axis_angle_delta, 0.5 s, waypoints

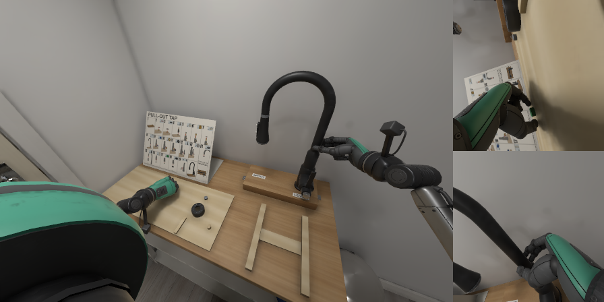R 631 21 1032, 15 90 -40, 99 -16 1, 19, tips 24 29 124, 25 63 125, 5 62 124, -10 43 56, -22 42 51. L 356 546 810, 49 68 -56, -81 58 0, 19, tips 15 -23 124, 15 -70 126, 6 -44 74, -10 -40 66, -21 -39 60. Base. Head 32 31. Camera 118 47 1339, 67 46 -59, 53 -84 -5

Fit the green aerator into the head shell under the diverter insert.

right position: 0.2 0.2 -0.3; rotation: -0.02 0.98 -0.21 0.7; gripper: 0.4; thumb: 0.3 4.2 -2.2; index: -0.4 -2.0 -0.8; middle: 0.0 -1.9 -1.0; ring: 0.0 0.0 0.0; little: 0.0 0.0 0.0
left position: 0.1 0.0 -0.1; rotation: 0.84 0.06 0.54 0.8; gripper: 1.0; thumb: 0.0 -0.5 0.0; index: 0.0 0.8 -0.1; middle: 0.0 0.0 0.0; ring: 0.1 0.0 0.0; little: 0.0 0.0 -0.1
base: 0.0 0.0 0.0
